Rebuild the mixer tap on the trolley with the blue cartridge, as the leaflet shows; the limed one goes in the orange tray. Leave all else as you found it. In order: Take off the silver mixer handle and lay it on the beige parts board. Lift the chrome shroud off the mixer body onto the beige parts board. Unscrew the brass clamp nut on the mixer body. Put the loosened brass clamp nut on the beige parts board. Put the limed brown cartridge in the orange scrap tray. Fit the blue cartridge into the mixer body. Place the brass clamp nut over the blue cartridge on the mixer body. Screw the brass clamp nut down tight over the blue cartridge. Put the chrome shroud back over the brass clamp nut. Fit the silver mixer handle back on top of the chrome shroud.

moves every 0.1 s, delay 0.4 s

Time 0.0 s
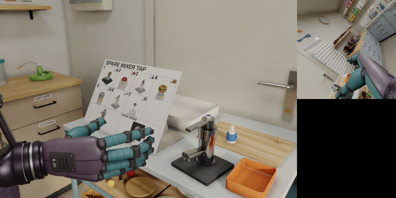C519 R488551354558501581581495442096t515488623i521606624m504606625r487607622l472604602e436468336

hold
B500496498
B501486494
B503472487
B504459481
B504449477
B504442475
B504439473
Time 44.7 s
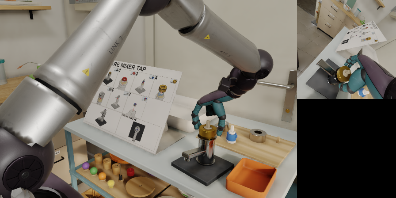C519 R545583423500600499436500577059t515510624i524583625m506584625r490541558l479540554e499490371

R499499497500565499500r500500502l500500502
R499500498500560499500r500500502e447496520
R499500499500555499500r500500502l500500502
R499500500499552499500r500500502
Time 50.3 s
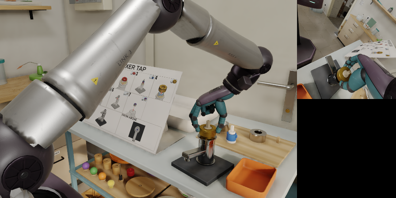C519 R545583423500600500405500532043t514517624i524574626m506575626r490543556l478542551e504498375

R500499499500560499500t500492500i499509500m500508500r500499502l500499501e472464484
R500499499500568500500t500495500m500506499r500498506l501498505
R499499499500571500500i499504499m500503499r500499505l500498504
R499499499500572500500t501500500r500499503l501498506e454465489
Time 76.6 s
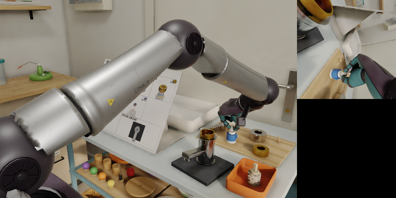C519 R575599458532586540425497566002t515534625i516557626m506544574r490541566l479539560e515516377

Ri501494497
Ri501493498m500500497r500500497l501500497
Rm500500497r500500497l500500498
Rt501508498m500500497l500500498
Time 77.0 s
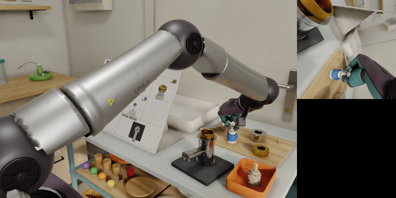C519 R575599458532586540425497566000t515534624i516554626m506544574r490541566l478539559e515516377

Rm500500497r500500497l500501498
hold
Rm500500497r500501498l500501498
hold
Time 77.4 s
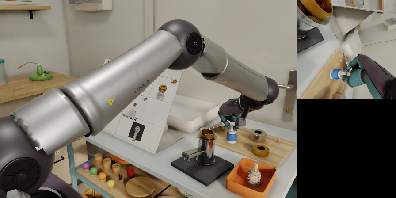C519 R575599458532586540425497566000t515535624i516555626m506544569r490541561l479539555e515516377

hold
R499488499m500501498r500501498l500501499
R499476498500501500500
R496463496500505500500
R492459492500511500500
R485462486500521500500
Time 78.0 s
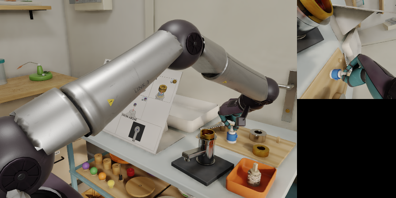C519 R575599458532586540425497566000t515536624i516555626m506544566r490541559l478541553e515516377

R478469479500532500500
R472474474500540500500e446434485
R468476470500546500500e441440484
R468477468500548500500e439448485
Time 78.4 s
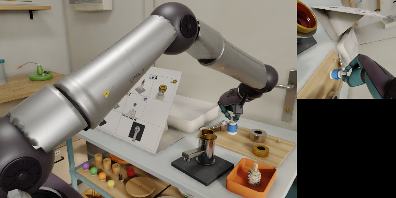C519 R574588456535586538430497572000t515536624i516555626m506545564r490542557l478541552e512508376

R468479467500548500500e440458487
R473482471500542500500e444471495
R478485476500535500500e445483506
R483487480500529500500
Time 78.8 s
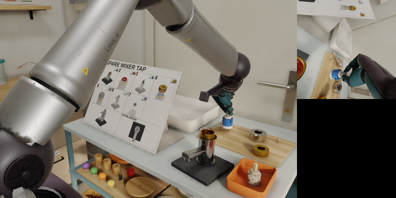C519 R566579448547586519469496595000t515536624i516555626m506545564r490542557l478541552e496487371

R484488483500527500500
R484487484500526499500e421517542
R484485484500526499500e417529545
R484483484500527499500e419538543
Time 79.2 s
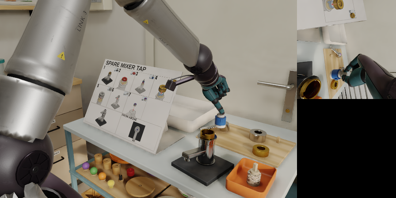C519 R557574438550586496515496599000t515536624i516555626m506545564r490542557l478541552e477475367

R484484482500529499500
R482484480500533499500
R483492482500530498500
R487504488500522498500
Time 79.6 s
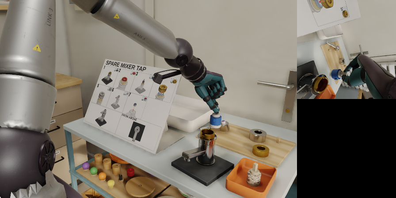C519 R552570431546587482543495590000t515536624i516555626m506545564r490542557l478541552e454478378

R493511493
R498510496499505500500
R500504498499502500500
hold
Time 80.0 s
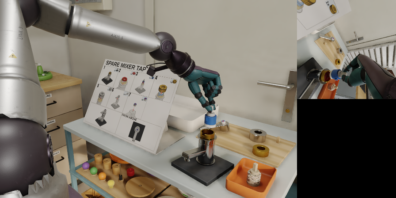C519 R546567425538587469571494570000t515536624i516555626m506545564r490542557l478541552e430496392

hold
hold
hold
hold
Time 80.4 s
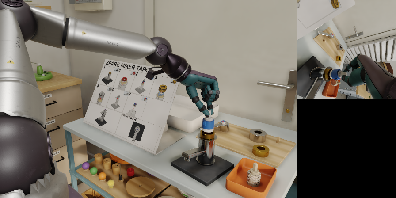C519 R545570424536587465576494565000t515536624i516555626m506545564r490542557l478541552e425504395

R500500498
hold
hold
hold
R500501498501499499500
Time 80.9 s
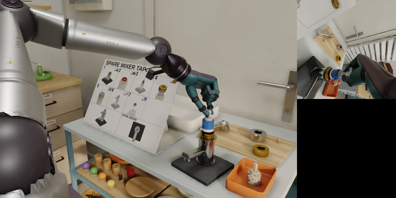C519 R545570424536586465576495565000t515536624i516555626m506545564r490542557l478541552e425505396

R500502497502498499500
R500503497502498499500
R501503498
R501505499
R500505499
R500504498
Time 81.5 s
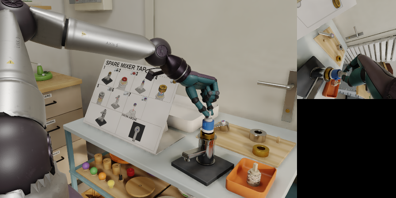C519 R545571424537586466575494566000t515536624i516555626m506545564r490542557l478541552e425504395

R500502498
hold
hold
hold
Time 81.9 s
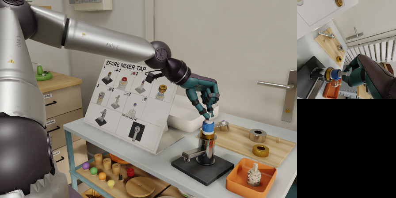C519 R545572424538587467574493566000t515536624i516555626m506545564r490542557l478541552e426503395

R500504499
R500510499
R500514498
R500515498
R500510498
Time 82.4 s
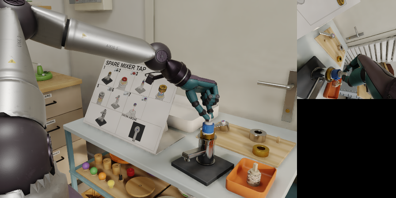C519 R545573424538587467574493566000t515536624i516555626m506545564r490542557l478541552e426503395

hold
hold
hold
Rt501504499i501496499
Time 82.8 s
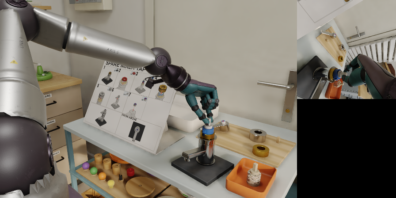C519 R545577424538587467574493566000t515536624i516555626m506545564r490542557l478541552e427504396

Rt500499500i500499500
R500500499t500498500i500502500
Rt500496500i499504500
Rt501490500i499512499m500500502r500500502l500500502
Rt501488500i499515499m500498504l501498503
Rt500492500i499511500m500499503r500498506l500499502
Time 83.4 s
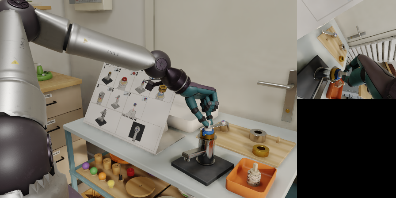C519 R545578424538587467574493566000t515535624i516556626m506545564r490542557l478541552e427504396

Rt500497500i500505500m500498505r500499504l501498503
Rr499500504l501498503
Rm500499504r500500502
Ri500499500r500500502l500500502
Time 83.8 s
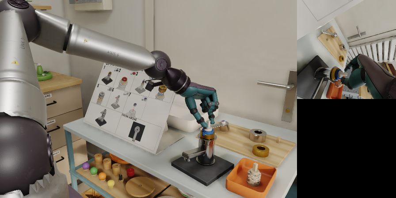C519 R545579424538587467574493566014t515526625i515566625m506544566r490542559l478541554e427505396

Rm500500502r500500502
R503494499m500501502r500500502l500500501
R507483500501499502500l500500501e507489496
R520479502503496505500l500500501e529473491
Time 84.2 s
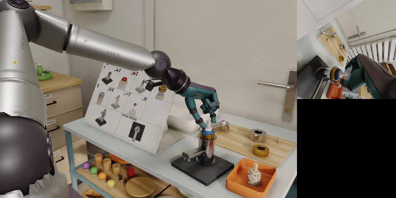C519 R545578424538587467574493566019t515523625i515571625m506542572r490541564l479538557e427505396

R537484506506492510500m500501501e561458485
R553493509508488514500e589455480
R563499512510486516500e604464477
R567501514511485517500e607481477
R569502514512484517500e604500480
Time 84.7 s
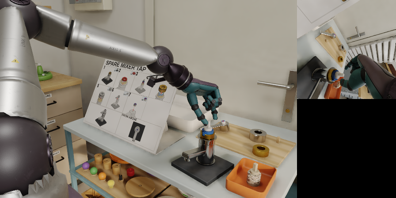C519 R547575424537588468574493567019t515523625i515570626m506543574r490541566l479539559e430501395

R568505514512484517500
R566509513512485517500
R558518511511487515500
R547527507509490512500
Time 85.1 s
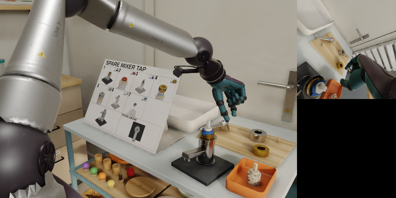C519 R565575429524595480564500577019t515523625i515570626m507544574r490541566l479539559e461490390

R532536504507493509500
R518541502
R507543501
R502542501e512524504
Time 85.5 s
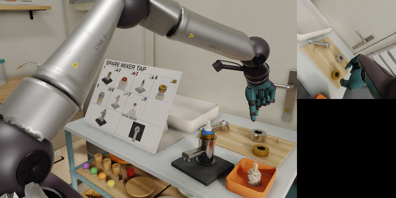C519 R586578435508600494550501586019t515523625i515570626m507544574r490541566l479539559e492498385

R499534500
hold
R499508499
R499502499
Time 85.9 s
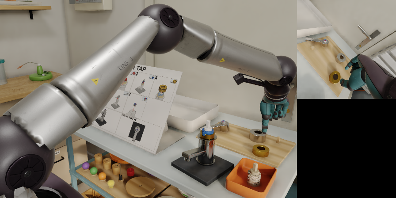C519 R594590436500600500545500589019t515523625i515570626m507544574r490541566l479539559e506510383

R499501499500499500500
hold
hold
hold
